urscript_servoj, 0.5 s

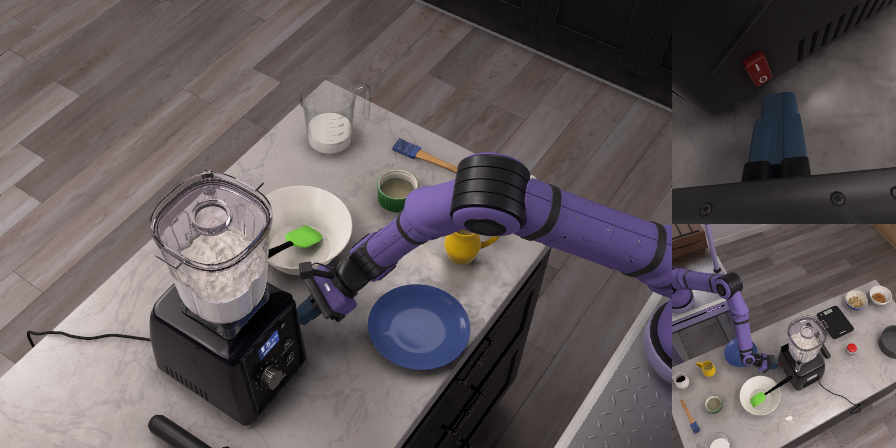R joints -36 59 -22 102 126 51 28, 879 263 44, 41 69 -60, 89 -44 11, 0. Camera 209 1045 1574, 38 -51 -77, -81 -59 -1
servoj([-0.6219, 1.0245, -0.3753, 1.7737, 2.1996, 0.8832, 0.4861])
rq_move(255)

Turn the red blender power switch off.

servoj([-0.6530, 1.0475, -0.3750, 1.7388, 2.2272, 0.8605, 0.5017])
